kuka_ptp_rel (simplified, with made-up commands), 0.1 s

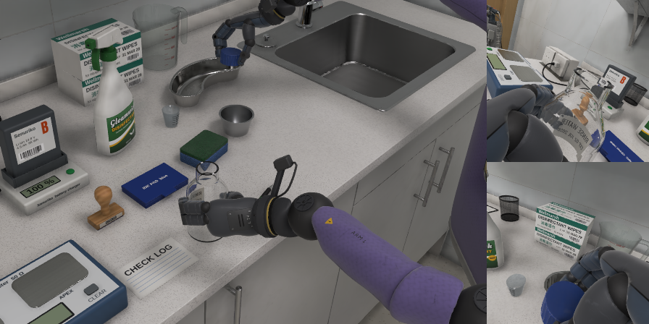R joints 118 63 -126 76 86 -39 66, 622 -496 154, 27 36 -89, 78 -63 -1, 38, tips 16 13 106, 26 67 107, 7 67 107. L joints 78 10 -90 68 14 -36 144, 669 -64 96, 35 -81 -47, -91 -40 1, 58, tips 16 -7 106, 26 -81 107, 7 -81 107. Torso joints 423. Camera 668 676 735, -6 -80 -60, -100 4 5

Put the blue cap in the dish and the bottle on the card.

R: PTP_REL {A1 -3.11, A2 -1.48, A3 3.25, A4 -1.51, A5 -5.89, A6 -3.53, A7 8.91}
R: GRIP(23.7)
R: SET_thumb({thumb_x -1.0, thumb_y -1.0, thumb_z 1.0})
R: SET_index({index_x 0.0, index_y 0.1, index_z 1.0})
L: PTP_REL {A1 -0.19, A2 -0.59, A3 0.71, A4 -2.05, A5 -0.56, A6 -0.92, A7 0.59}
L: GRIP(43.6)
